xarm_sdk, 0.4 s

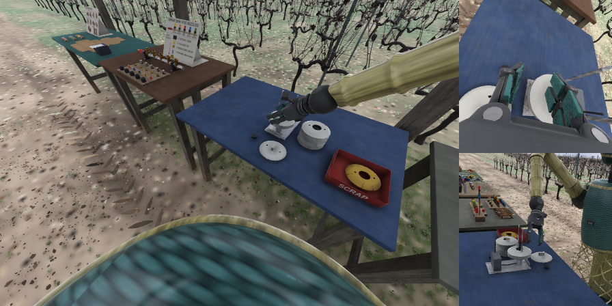R 737 68 143, 43 58 -69, 89 -38 24, 53. Base. Camera 121 32 557, 60 26 -76, 40 -92 0
arm.set_servo_cartesian([736.9, 67.5, 142.7, 161.1, -43.2, 79.9])
arm.set_gripper_position(400)
base.move(0.0, 0.0, 0.0)

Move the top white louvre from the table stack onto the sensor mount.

arm.set_servo_cartesian([744.5, -20.6, 150.9, 161.3, -43.6, 84.5])
base.move(-0.1, 0.0, 0.0)
